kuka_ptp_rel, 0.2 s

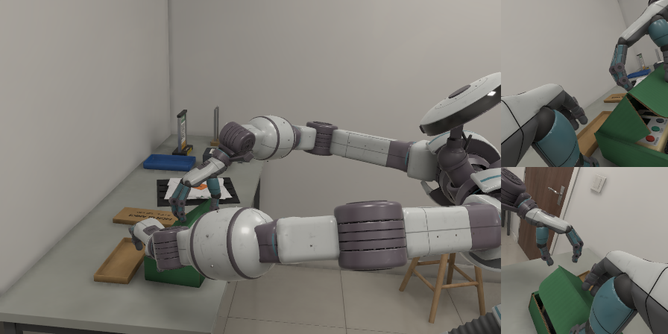R joints 126 34 -80 94 73 -59 36, 860 25 167, 3 18 -98, 86 49 12, 66, tips 21 15 153, 30 101 155, 6 101 155. L joints 146 46 -128 80 8 23 105, 941 189 120, 21 -50 -84, -68 54 -49, 62, tips 21 -17 153, 30 -99 155, 6 -99 155. Torso joints 280. Base. Camera 555 1343 764, 11 -94 -32, -99 -13 3

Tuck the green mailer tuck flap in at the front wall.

R: PTP_REL {A1 -0.26, A2 0.29, A3 0.06, A4 0.66, A5 -1.05, A6 0.80, A7 0.68}
R: GRIP(64.5)
L: PTP_REL {A1 -0.55, A2 -6.21, A3 0.16, A4 -9.72, A5 -11.97, A6 10.44, A7 4.22}
L: GRIP(67.4)
L: SET_thumb({thumb_x 0.2, thumb_y 1.3, thumb_z 0.0})
L: SET_index({index_x -0.3, index_y -0.9, index_z 0.0})
L: SET_middle({middle_x 0.0, middle_y -1.3, middle_z 0.0})
